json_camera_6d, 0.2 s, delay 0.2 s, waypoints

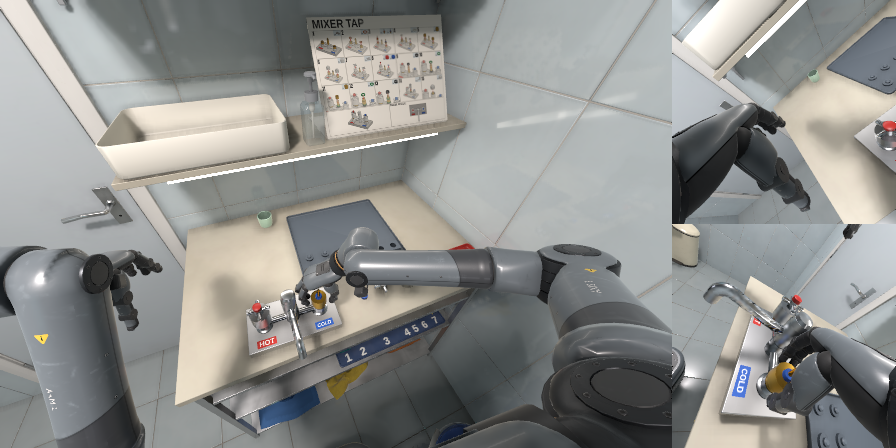R -46 203 664, 1 73 68, -100 0 1, 50, tips 17 13 124, 27 80 125, 6 80 125, -13 40 66. L -368 131 461, 0 73 68, 26 65 -71, 96, tips 17 13 122, 29 -106 123, 6 -107 125, -18 -107 121. Base. Camera 681, 0 -73 -68
{"right": {"position": [-0.046, 0.203, 0.664], "rotation": [-0.013, 0.685, -0.728, -1.000, -0.004, 0.015], "gripper": 0.050, "thumb": [0.017, 0.013, 0.124], "index": [0.027, 0.080, 0.125], "middle": [0.006, 0.080, 0.125], "ring": [-0.013, 0.040, 0.066]}, "left": {"position": [-0.368, 0.131, 0.461], "rotation": [0.964, -0.181, 0.193, 0.265, 0.655, -0.708], "gripper": 0.096, "thumb": [0.017, 0.013, 0.122], "index": [0.029, -0.106, 0.123], "middle": [0.006, -0.107, 0.125], "ring": [-0.018, -0.107, 0.121]}, "base": [0.000, 0.000, 0.000]}

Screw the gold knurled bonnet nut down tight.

{"right": {"position": [-0.046, 0.202, 0.664], "rotation": [0.726, 0.468, -0.503, -0.688, 0.492, -0.534], "gripper": 0.050, "thumb": [0.017, 0.013, 0.124], "index": [0.027, 0.080, 0.125], "middle": [0.006, 0.080, 0.125], "ring": [-0.013, 0.040, 0.066]}, "left": {"position": [-0.368, 0.131, 0.461], "rotation": [0.964, -0.180, 0.194, 0.265, 0.655, -0.707], "gripper": 0.096, "thumb": [0.017, 0.013, 0.122], "index": [0.029, -0.106, 0.123], "middle": [0.006, -0.107, 0.125], "ring": [-0.018, -0.107, 0.121]}, "base": [0.000, 0.000, 0.000]}
